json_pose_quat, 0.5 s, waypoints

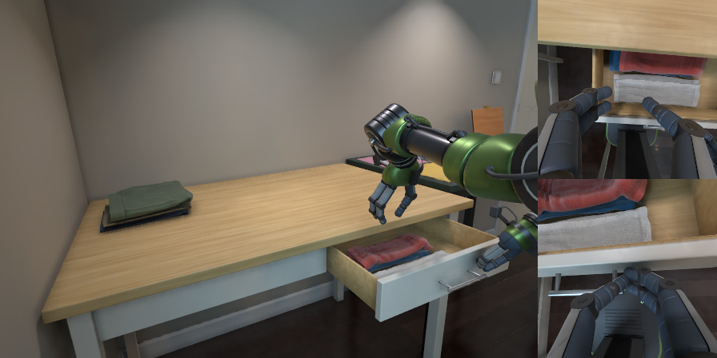R 284 -111 762, 52 10 -85, 5 -99 -9, 0, tips 0 -5 144, 12 4 145, -12 3 146. L 394 96 897, 25 0 -97, -1 -100 0, 41, tips 0 30 146, 12 -29 147, -12 -29 147. Base. Camera -130 625 1184, 89 -37 -26, -39 -92 -5
{"right": {"position": [0.284, -0.111, 0.762], "rotation": [0.051, -0.961, -0.011, -0.270], "gripper": 0.000, "thumb": [0.000, -0.005, 0.144], "index": [0.012, 0.004, 0.145], "middle": [-0.012, 0.003, 0.146]}, "left": {"position": [0.394, 0.096, 0.897], "rotation": [0.000, -0.992, 0.003, -0.124], "gripper": 0.041, "thumb": [0.000, 0.030, 0.146], "index": [0.012, -0.029, 0.147], "middle": [-0.012, -0.029, 0.147]}, "base": [0.000, 0.000, 0.000]}

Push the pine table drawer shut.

{"right": {"position": [0.334, -0.110, 0.762], "rotation": [0.052, -0.937, -0.019, -0.345], "thumb": [0.000, -0.003, 0.144], "index": [0.012, 0.005, 0.146]}, "left": {"index": [0.012, -0.030, 0.146], "middle": [-0.012, -0.029, 0.146]}}
